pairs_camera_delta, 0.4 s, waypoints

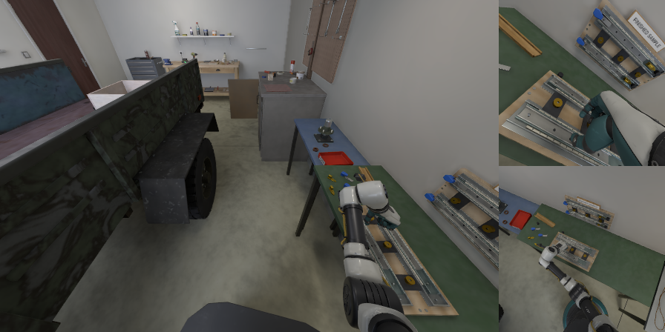R 504 230 671, 0 77 64, 100 2 -3, 20, tips 15 22 125, 15 72 125, 6 44 74, -10 41 66, -21 39 60. Base. Camera 698, 0 -77 -64

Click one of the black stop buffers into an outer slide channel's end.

position x=-1 y=+0 z=+0 rotation rx=+0.2 ry=-0.3 rz=-0.4 grip=-5 thumb thumb_x=-1 thumb_y=+1 thumb_z=+0 index index_x=+0 index_y=-2 index_z=+0 middle middle_x=+0 middle_y=+0 middle_z=+0 ring ring_x=+0 ring_y=-1 ring_z=+0 little little_x=+0 little_y=+1 little_z=+0 | base forward=+3 left=+0 turn_left=+0.0
